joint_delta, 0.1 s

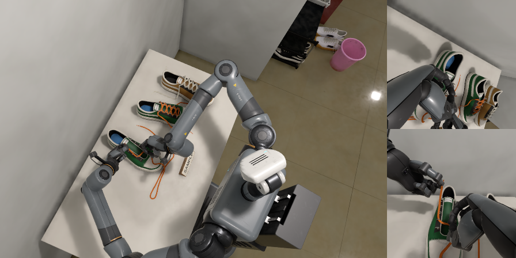R joints 81 56 -90 126 -148 68 -47, 473 -6 115, 18 43 -89, 95 -32 3, 0, tips 16 40 107, 24 51 109, 6 44 68, -13 42 61. L joints 40 50 -44 84 -74 59 -98, 560 23 169, -22 -96 -14, -44 -3 90, 0, tips 17 -39 108, 24 -50 109, 6 -45 64, -14 -42 56. Torso joints 658. Base. Camera 238 274 1452, 8 -35 -93, -86 -50 11

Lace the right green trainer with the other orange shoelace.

Rt500502499i500499499m500500500r500500500 L495479514481514504402500t501494497i500506497m500500500r500500500
